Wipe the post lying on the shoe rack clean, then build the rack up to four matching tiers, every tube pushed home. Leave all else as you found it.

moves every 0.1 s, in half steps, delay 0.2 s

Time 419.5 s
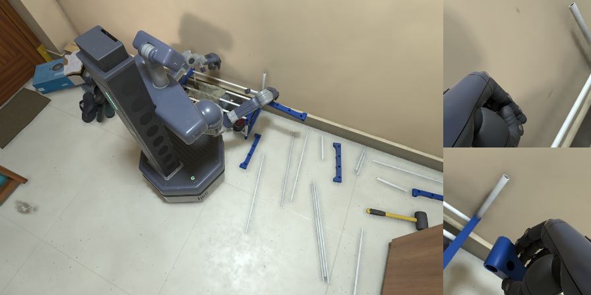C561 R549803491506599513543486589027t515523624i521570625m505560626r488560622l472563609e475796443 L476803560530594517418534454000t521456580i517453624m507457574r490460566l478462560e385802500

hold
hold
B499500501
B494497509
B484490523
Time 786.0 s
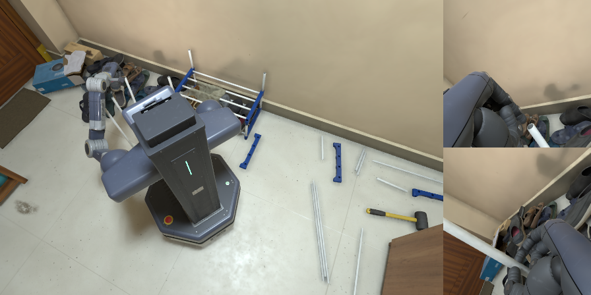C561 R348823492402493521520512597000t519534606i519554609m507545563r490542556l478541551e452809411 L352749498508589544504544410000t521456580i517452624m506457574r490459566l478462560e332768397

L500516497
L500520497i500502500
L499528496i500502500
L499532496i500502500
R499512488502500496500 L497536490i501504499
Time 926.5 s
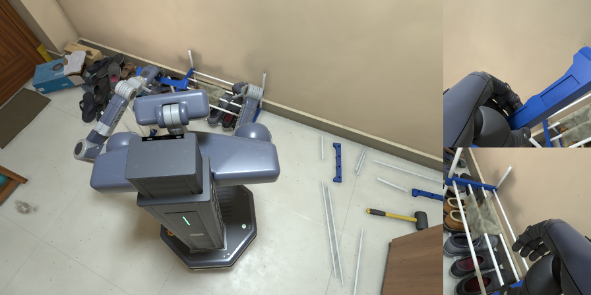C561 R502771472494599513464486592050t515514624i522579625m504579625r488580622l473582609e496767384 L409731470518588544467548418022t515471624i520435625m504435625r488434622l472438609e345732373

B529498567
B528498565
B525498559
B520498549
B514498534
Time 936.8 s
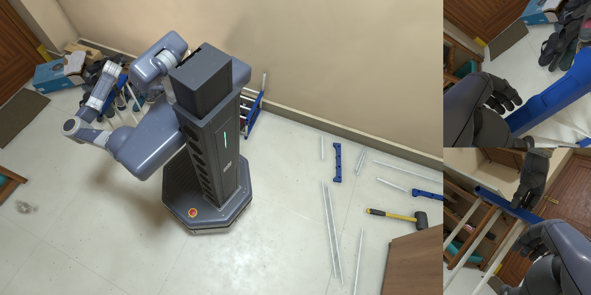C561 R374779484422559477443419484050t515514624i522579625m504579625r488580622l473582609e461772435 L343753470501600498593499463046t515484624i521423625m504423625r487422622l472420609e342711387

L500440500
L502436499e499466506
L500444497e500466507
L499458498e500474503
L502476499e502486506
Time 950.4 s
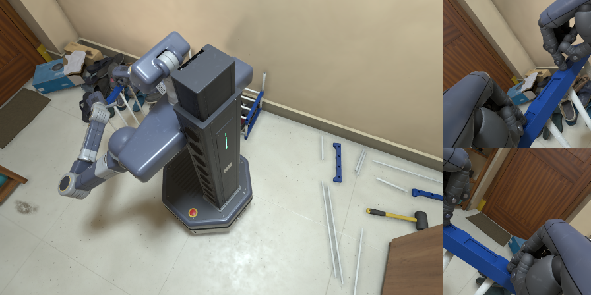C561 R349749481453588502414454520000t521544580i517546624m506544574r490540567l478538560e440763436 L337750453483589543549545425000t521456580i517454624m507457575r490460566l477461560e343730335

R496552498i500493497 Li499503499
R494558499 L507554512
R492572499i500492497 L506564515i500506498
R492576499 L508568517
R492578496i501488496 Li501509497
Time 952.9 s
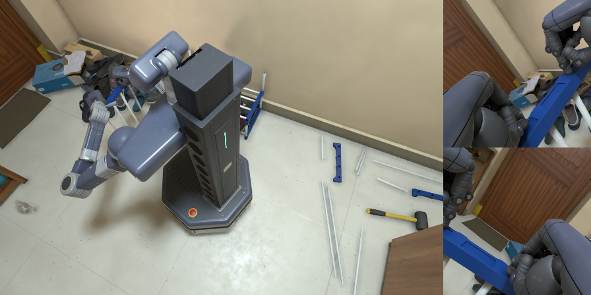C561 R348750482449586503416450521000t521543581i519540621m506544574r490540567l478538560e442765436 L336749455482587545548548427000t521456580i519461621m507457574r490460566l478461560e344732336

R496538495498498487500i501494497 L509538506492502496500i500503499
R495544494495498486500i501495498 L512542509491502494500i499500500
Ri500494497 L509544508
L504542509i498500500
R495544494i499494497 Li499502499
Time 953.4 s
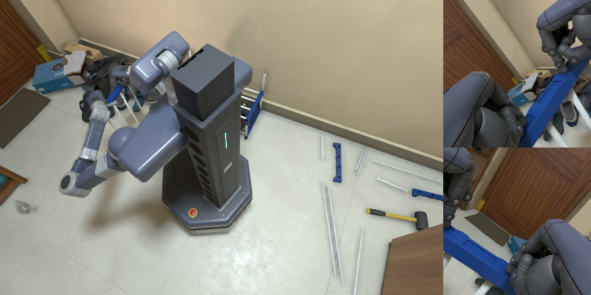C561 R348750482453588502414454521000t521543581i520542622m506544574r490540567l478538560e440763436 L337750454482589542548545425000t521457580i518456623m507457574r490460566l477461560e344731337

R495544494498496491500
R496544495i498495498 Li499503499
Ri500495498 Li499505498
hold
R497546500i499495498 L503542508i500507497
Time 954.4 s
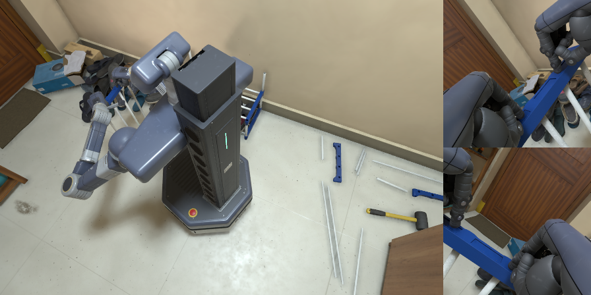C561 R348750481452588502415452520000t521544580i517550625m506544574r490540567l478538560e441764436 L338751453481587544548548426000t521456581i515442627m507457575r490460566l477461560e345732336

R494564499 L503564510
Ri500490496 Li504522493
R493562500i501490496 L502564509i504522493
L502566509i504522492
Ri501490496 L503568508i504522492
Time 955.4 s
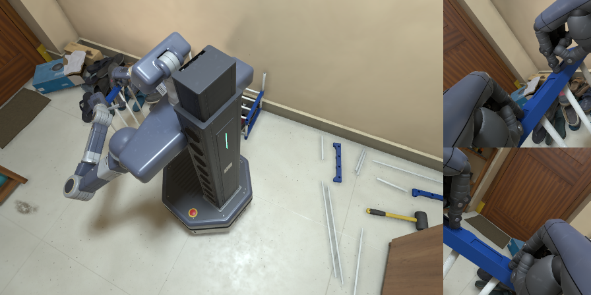C561 R348750481452587502415452520000t521544580i517550625m506544574r490540567l478538560e440764436 L338751453480587546547550427000t521456581i516443627m507457574r490460566l478461560e346734335

L502576506i507528488
R496560501 Li507527489
R496558501 L502578506i507528488
Ri501492497
Ri500493497 Li508529487
Li508530487
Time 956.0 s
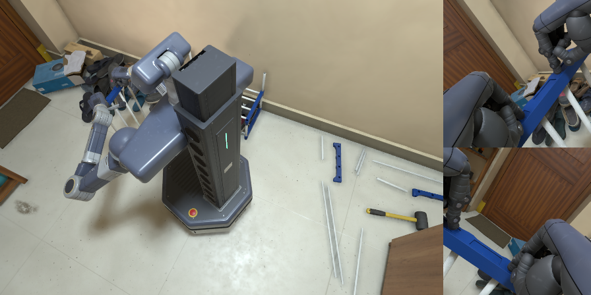C561 R348750480452588502414453520000t521544580i517547624m506544574r490540567l478538560e440764436 L338751453480586546547550427000t521456581i516444627m507457575r490460566l478461560e346734335

Ri501492497 Li508531486
Ri501492497 Li509531486
Li509533484
R496560501i501493497 L502574506
Ri500494497 L505570506
R496562501i501493497
R497566500i500496498 L503568508
R497568500 L503566508
R497570500i499497498 Li509532484
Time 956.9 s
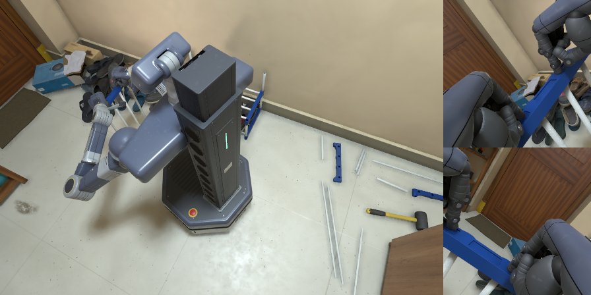C561 R347750480452588502414453520000t521543581i518545623m506544574r490540567l478538560e440764436 L338751453480587546547550427000t521456581i516445626m507457574r490460566l477461560e346734335

R496572501i499497498 L503564508i509532483
R496574501i499497498 L502564509
R497576500i499498499 L502562509i510532483
R497578500i499499499 L503562508
R497580502i499497498 L505562506i509531483
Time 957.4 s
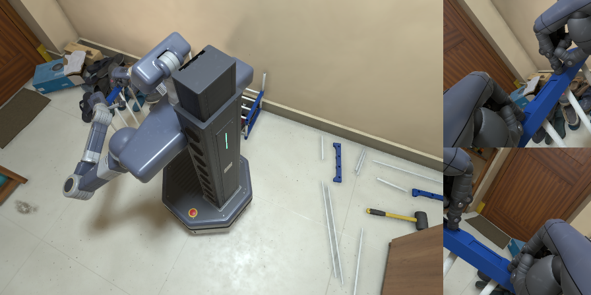C561 R348750480451587502415452520000t521543581i518545623m506544574r490540567l478538560e441764436 L338751454480587545547549427000t521456581i516448626m507457574r490460566l477461560e345734336

R497582502i499497498 L506560508
R495508504499500498500i499498498 L495508504499500498500
R494508505i498498499 L495508504
Ri497505501 Li508522486
Ri496506501 Li507517488
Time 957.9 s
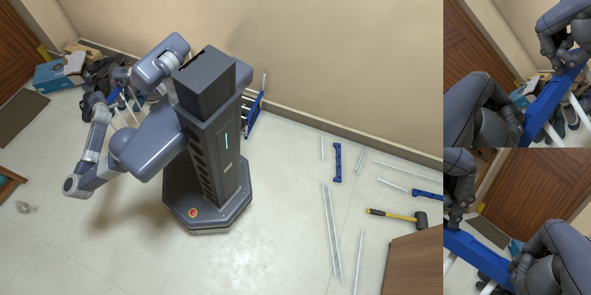C561 R348750480451587502415452520000t521543581i518543623m506544574r490540567l478538560e441764436 L338750454481587546547549427000t521456581i518458622m507457574r490460566l478461560e345734335

Ri496507501 Li507516489
Ri496507502 Li504510494
R500516500i496508502 L503522500496500498500i504508495
R499522498499500496500i496505501 L507528502495500496500i503507496
R496528498498498491500i496506501 L511536504492502493500i503507496
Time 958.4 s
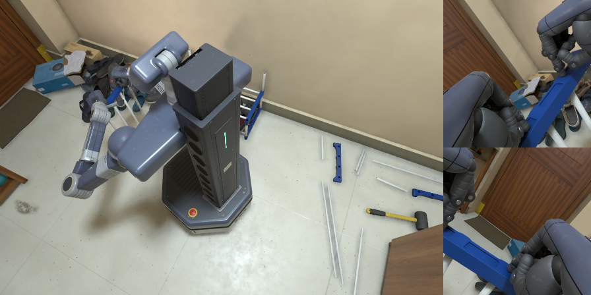C561 R347750481451587502415452521000t521543581i518545623m506544574r490540567l478538560e441764436 L337749455481587545548549427000t521458581i520466619m507457574r490460566l477461560e345733336

R494534495498498491500i496506501 L509542506491502492500i502506497
R494538495498498491500i496506501 L510546507i502506497
Ri496506501 L510546507494500495500i502506497
Ri496504500 Li502508496
Ri496504500 Li502507497
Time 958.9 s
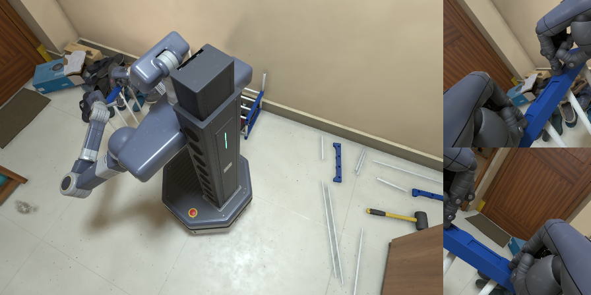C561 R347750481453588502414453521000t521544580i517550625m506544574r490540567l478538560e440764436 L337750454483588543548546425000t521457581i518459622m507457574r490460566l478461560e344732336

hold
hold
R496532495 L506540511i501507497
R500528493 L501534512i501506497e497498510
R500524493i497501499 L501528512
R498518494i497500499 L503526508i500504498
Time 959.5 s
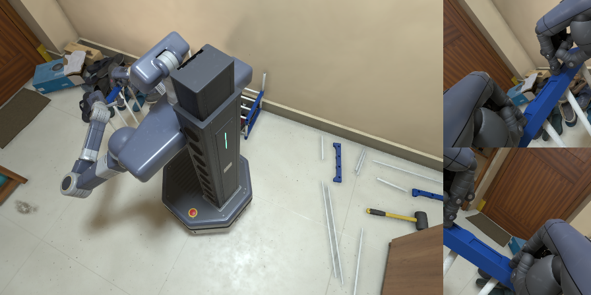C561 R348751481453588502414454521000t521544580i516553626m506544574r490540567l478538560e440764436 L338750454483589543549545425000t521457581i518457623m507457574r490460566l478461560e344732337

R498514497i497499499 L502522503i500502499
R498512497 L503518500
R499508496i497499499 L503516500i500503498
R500502497 L501510502i499501499
R500494497i497500499 L501502502i499500500
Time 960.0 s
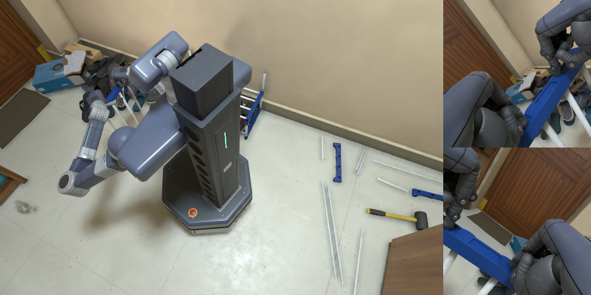C561 R348750480454589501413455520000t521544580i517551625m506544574r490540567l478538560e440763436 L337750454484589542549544425000t521456581i518458622m507457575r490460566l477461560e343730337

R502486499 L502492499i499498501
R502484499i497502500 L503488500i498497502
Ri499501500 L503490500i499495502
Ri500501500 Li499495502
Ri500501500 Li500498501
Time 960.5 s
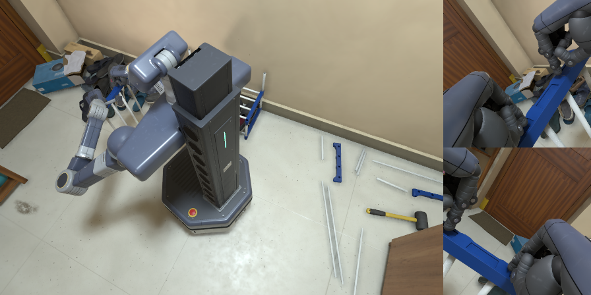C561 R348748480456590501412456520000t521544580i517548624m506544574r490540567l478538560e438762437 L337748455485590541549543424000t521456581i518456623m507457574r490460566l478461560e342728337

Ri500501500
Ri500501500 L503500500i500499500
Ri500501500
Ri500501500
R503502500i500501500 L501502502i500501500
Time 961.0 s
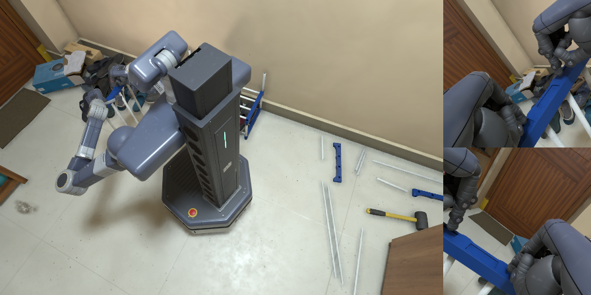C561 R348747480456590501412456520000t521543580i518545624m506544574r490540567l478538560e438762437 L338748454485590541549543424000t521456581i518453624m507457575r490460566l477461560e342728337

Ri499503501 Li500500501
hold
Ri499504501
R500498500i500502501 L500498503498502501500
R493498508500494500500 L491490512495504504500
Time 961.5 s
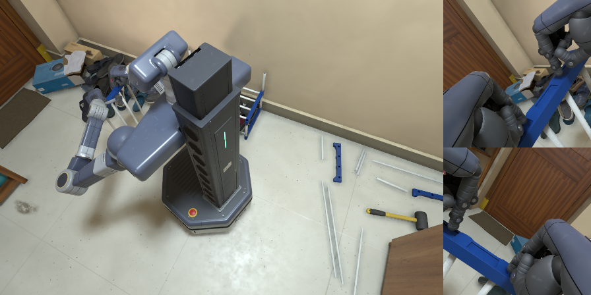C561 R348748480456590501412456520000t521543580i518546624m506544574r490540567l478538560e438762437 L338748455485590541549543424000t521456581i518453624m507457574r490460566l477461560e342728337

R484496519500486500500 L480480523492508506500
R474494532500478500500 L469470536486514508500
R464492542498470501500 L468466544483522508500e470412543
R457490550498466501500 L480468543485528504500e477412540
R460488550501464502500 L491478537487532500500
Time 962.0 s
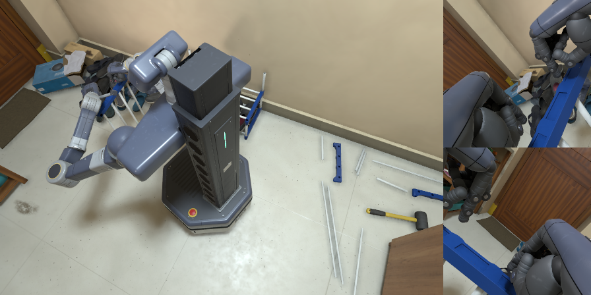C561 R343747485456590495410457509000t521544580i518548625m506544574r490540567l478538560e433758442 L332743461484592535540538417000t521456581i518453624m507457574r490460566l478461560e338719343

R475488544501464502500 L503486530492534496500
R494488535498464501500 L514494525495536494500
R520488523498464501500 L521498521500536493500
R544488512501464502500 L526502521504536492500
R558488507501464502500 L528506517507536492500
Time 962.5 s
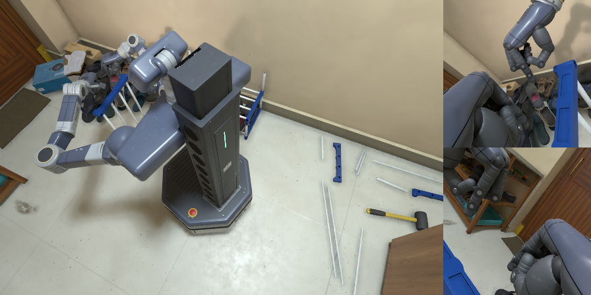C561 R337744496461590479413456478000t521544580i518548625m506544574r490540567l478538560e422742460 L332739470496596529512530405000t521456581i518453624m507457574r490460566l477461560e334704351

R559490505498464501500 L529506515508536491500
R554500505498470501500 L531506514511536492500
R542506503500476500500 L532508513512534493500
R527512499499484498500 L528514511514528495500
R514512499 L523518507511522494500e513534520
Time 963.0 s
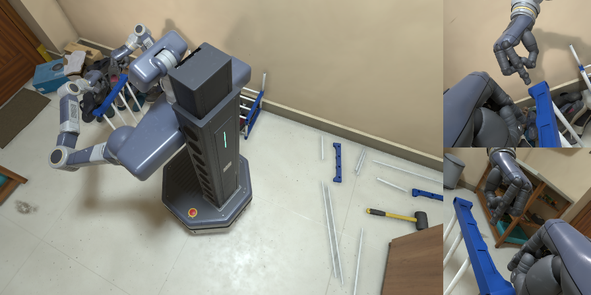C561 R351743498467589468424455452000t521544580i518548625m506544574r490540567l478538560e424737470 L340741475515593535483537409000t521456581i518453624m507457574r490460566l477461560e336716358

R504508499500498500500 L516518505506516498500
R502500499 L507516502503508500500
L503510500502502499500
hold
hold
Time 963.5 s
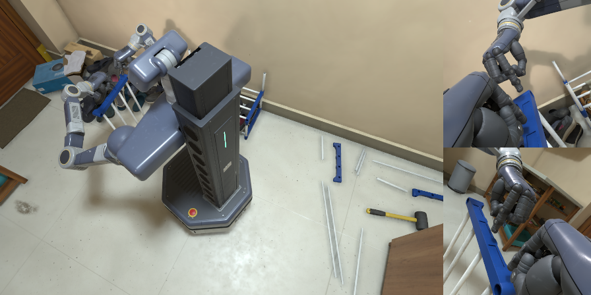C561 R354745498469589466427455448000t521544580i518548625m506544574r490540567l478538560e425736472 L345745477523589538471544415000t521456581i518453624m507457575r490460566l477461560e339725362

L502498499
hold
hold
R502498499
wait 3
R498504504 L501502504
R495508506 L500504510
L499502508
R501500502
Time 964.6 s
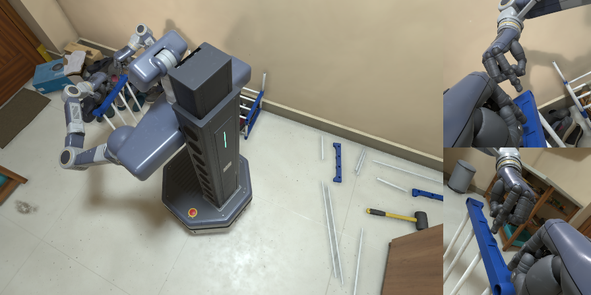C561 R353745498470589466427455448000t521544580i518548625m506544574r490540567l478538560e425736472 L345745477523589538471544415000t521456581i518453624m507457574r490460566l477461560e339725362

L502498499
hold
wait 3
L500498497
hold
hold
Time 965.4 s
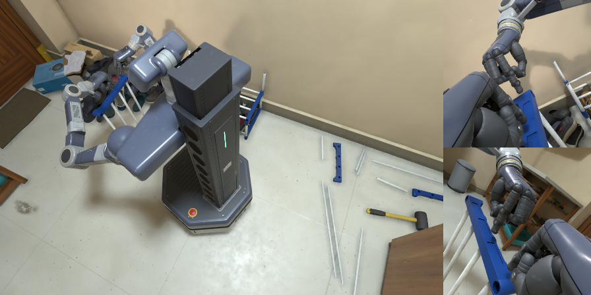C561 R353746498470589466427455448000t521544580i518548625m506544574r490540567l478538560e425736473 L345746478523589538471544415000t521456581i518453624m507457575r490460566l478461560e339725363

hold
R500510500 L503506500
R500520500 L503514500
R502520499 L501518502
R503514498 L500514500
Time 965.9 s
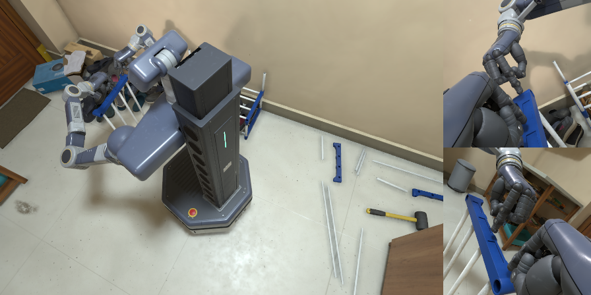C561 R353747499469589466427455448000t521544580i518548625m506544574r490540567l478538560e426736473 L345747478523589538471544415000t521456581i518453624m507457574r490460566l478461560e340726363

L500510497
L500508497
hold
L502500499
hold
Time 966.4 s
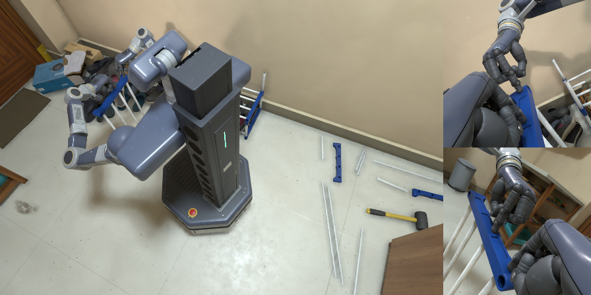C561 R353750498470589466427455448000t521544580i518548625m506544574r490540567l478538560e426737472 L345750478523589539471544415000t521456581i518453624m507457574r490460566l477461560e341728363

Li499498501
R502500499 L502502499
R502506499 L502506499
R503510498 L500512497
R504514499 L500516497i500501500
R504518499 L500520497i500501500
R503522498i500499500 L500524497
R504526495i500498499 L500530497e500504497
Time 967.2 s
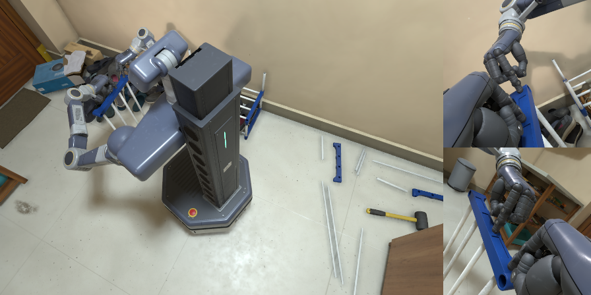C561 R353750498469589467427455448000t521544580i517549625m506544574r490540567l478538560e427738472 L345750477523589539471545415000t521456581i517450625m507457574r490460566l478461560e341729363

R504532495i500497499 L500534497i500504499e502506499
R504536495i500498499 L500538497
R504538495i500497499 Li501506498
R501538494500498493500i500495499 L501540502i501507498
R501538494 Li501508498
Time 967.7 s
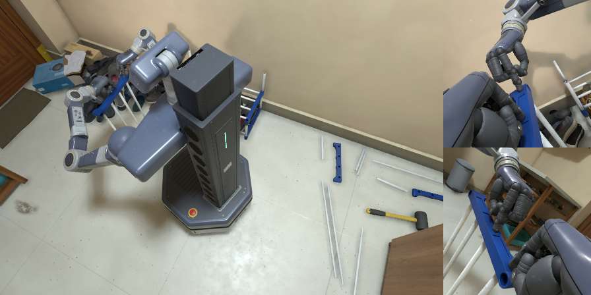C561 R354751499467588467428453449000t521544580i517551625m506544574r490540567l478538560e427739472 L344750476524588541472547416000t521456581i516447626m507457574r490460566l478461560e341730361

Ri501494498 Li501508498
Ri501493498 Li501510497
Ri501490497
R498544494 L502544503i502511496
R499548496 L502548503i502512496
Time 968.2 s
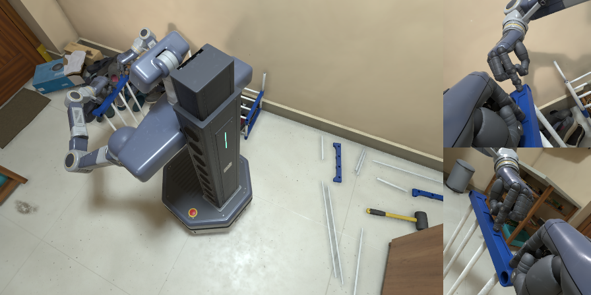C561 R355751499467588466428453449000t521544580i516554626m506544574r490540567l478538560e427739472 L344751476524588541472547416000t521456581i516447626m507457574r490460566l477461560e341730361

R502552496i502489496 L503554500i502513496
R502556496 L501556502i503516494
R501558494 L502556503i502515495
R499558496i503484494 L504558505i503515495
Ri503481494 Li503515495
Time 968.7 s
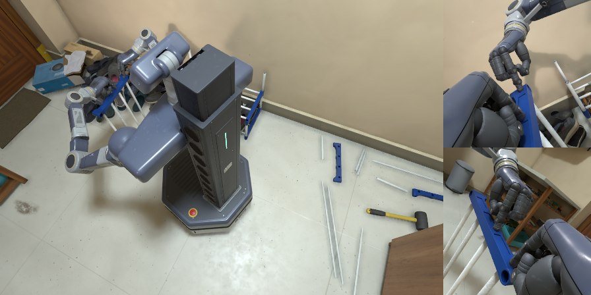C561 R355751499466588466429452449000t521544580i516556627m506544574r490540567l478538560e428739472 L344751476524587543472548417000t521456581i517447626m507457574r490460566l477461560e342731361

R496558495i503480493 Li503516494
R498560497i503480493 Li502517493
Ri504480493 L508560504i501519492
Ri503482493 Li501520492
Ri503482493
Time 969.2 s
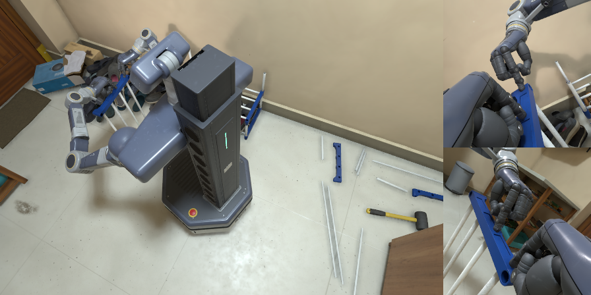C561 R355751499465587466429452449000t521544580i516553626m506544574r490540567l478538560e428739473 L344751476524587543473549417000t521456581i519445627m507457574r490460566l478461560e342731361

Ri503481493 Li501523490
Ri504480492 L504556505i504524490
Ri501479491 Li505525489
Ri502479491
Li505524490
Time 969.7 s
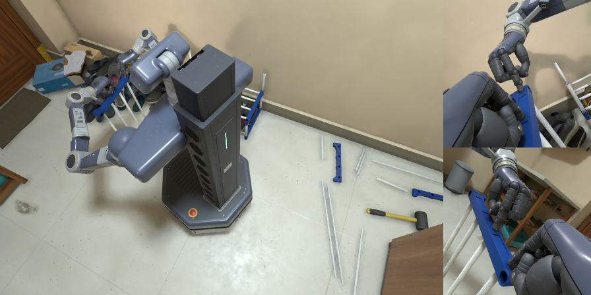C561 R355751499465587466429452449000t521544580i517552626m506544574r490540567l478538560e428739473 L345751476524587543472549417000t521456581i516446626m507457574r490460566l477461560e342731361

R499560498i505477490 L500560503i506524489
R497558500i505477490 L498556504i506525488
Ri505476489 L498560504i506525489
R500560500i505476489 Li506526487
Li507526487
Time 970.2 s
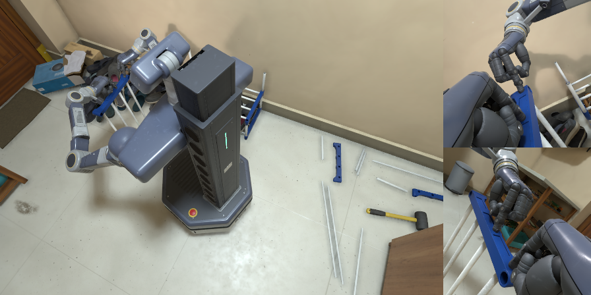C561 R354751499465587466429452449000t521544580i517552626m506544574r490540567l478538560e428738473 L345750477524587543472549417000t521456581i517449626m507457574r490460566l477461560e342731362

Li507526487
R503560500i505476489
L498564501i507526486
R503562500 Li507527486
L498562501i507527486
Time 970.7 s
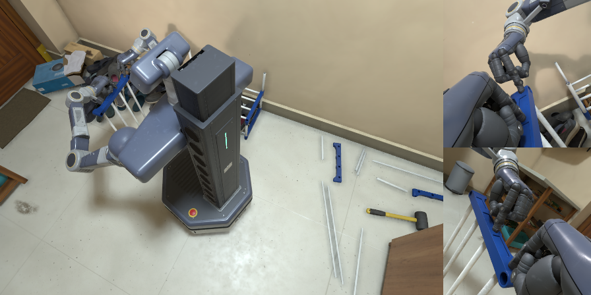C561 R354751499465587466429452449000t521544580i517550625m506544574r490540567l478538560e428738473 L345750477524587543472549417000t521456581i517450625m507457574r490460566l477461560e342731362

hold
R502564503i505476488 Li507528485
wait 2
Li508528485
hold
Ri506474487
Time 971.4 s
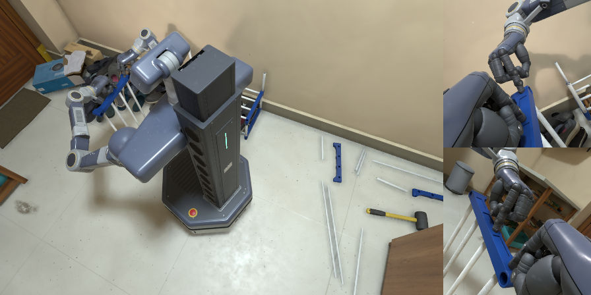C561 R354751499465587466429452449000t521544580i517551625m506544574r490540567l478538560e428738473 L345750478524587543472549417000t521456581i517451625m507457574r490460566l477461560e342731363

L500564500i507527485
R502562503i506473486 L501562502
R502560506i506473486 Li507526486
Ri506472486
Ri507471485
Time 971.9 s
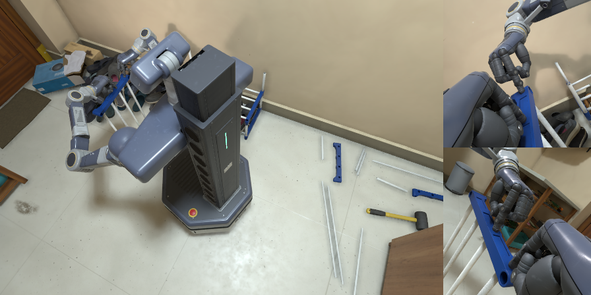C561 R354751499465587465429452449000t521544580i517551626m506544574r490540567l478538560e428738473 L345750478524587543472549417000t521456581i517452625m507457574r490460566l477461560e342731363

hold
R500562503
Ri507470484 Li507525486
hold
Ri507470484
hold
Ri507469483 L500564497
R502562503
L500562500
Li507526486
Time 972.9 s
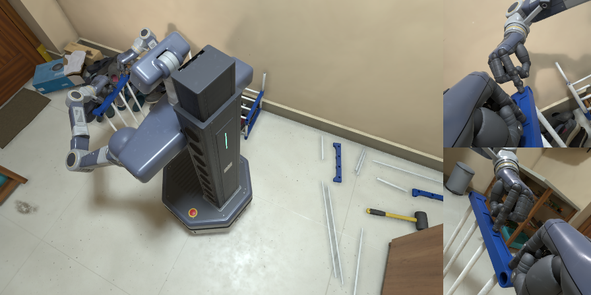C561 R354751499466587465429452448000t521544580i517550625m506544574r490540567l478538560e428738474 L345750478524587543472549417000t521456581i517451625m507457574r490460566l477461560e342731363

L499562498
hold
Ri507470483 Li507527485
hold
R502564506 L498564501
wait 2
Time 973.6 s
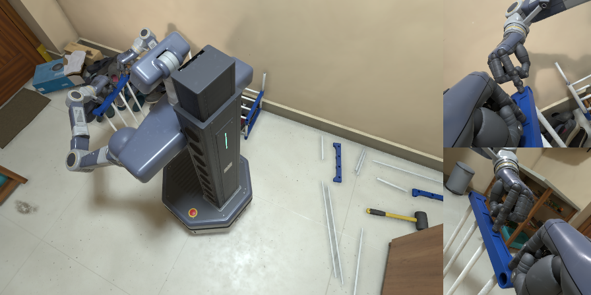C561 R354751499466587465429452448000t521544580i517549625m506544574r490540567l478538560e427738473 L345750478524587543472549417000t521456581i517451625m507457574r490460566l477461560e342731363

L501564502i507528485
hold
Li507528484
R502564506 Li507526486
L500564500
R496510505499500498500 L496508505499500498500
Li506525487
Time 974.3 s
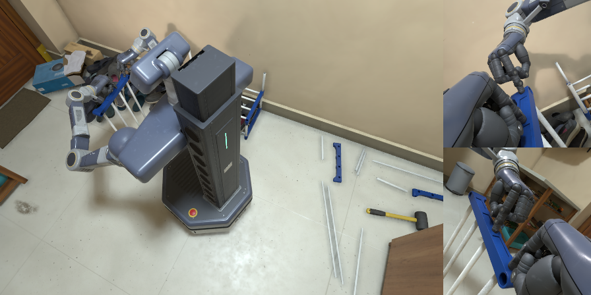C561 R354751499466587465429452448000t521544580i517549625m506544574r490540567l478538560e427738474 L345750478524587543472549417000t521456581i517453624m507457574r490460566l477461560e342731363

Ri506476484 Li506522486
Ri505483489 Li505518488
Ri504485490 Li505517489
Ri504487492
R504518505i503487492 Li504512492
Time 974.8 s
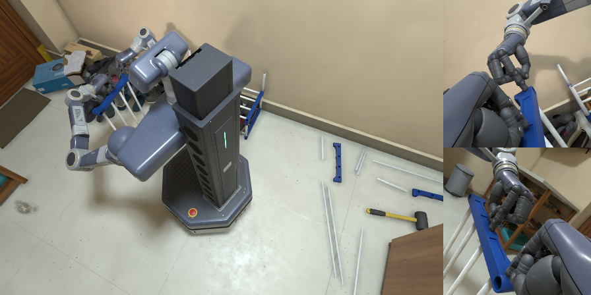C561 R353750500465587464430451449000t521543581i519537620m506544574r490540567l478538560e427737474 L344749479525587544473549417000t521458581i519464620m507457574r490460566l477461560e342731363

Ri503489493 L499518498i503510494
R505524504i503489494 L502524499497500502500i503507495
R505530504502500496500i502490494 L502530499495500504500i502507496
R505540504502500493500i502492495 L502540499492502503500i502506496
R506550505503502490500i502490495 L503548500491502502500i501502499e501502504
